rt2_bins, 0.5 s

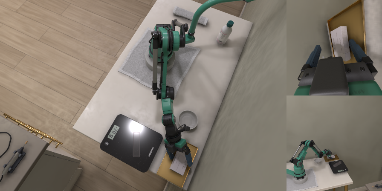R 469 -84 50, 73 7 -68, -54 -54 -64, 76. Camera 498 -239 864, -37 11 -92, 30 95 0

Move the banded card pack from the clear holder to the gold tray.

0 119 120 146 125 130 128 0
